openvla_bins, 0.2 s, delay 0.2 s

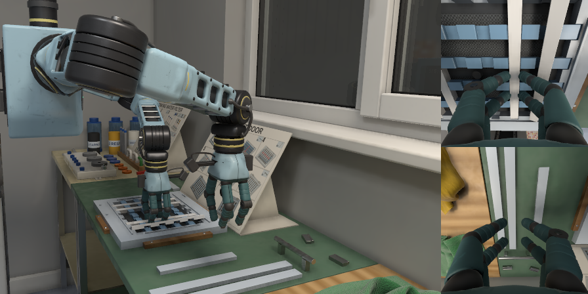R 12 140 839, -3 98 18, -45 -17 88, 21, tips 19 -19 131, 19 19 131, -19 19 131, -19 -19 131. L -175 193 1133, -3 98 18, 45 18 -88, 11, tips 19 13 131, 19 -14 130, -19 -13 130, -19 13 131. Base. Camera 421, 3 -98 -18

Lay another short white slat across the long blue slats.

128 128 128 128 128 128 49 128 128 128 128 128 128 128 128 128 128 128 128 128 128 128 128 128 128 21 128 134 130 128 118 132 128 118 131 128 138 132 128 128 128
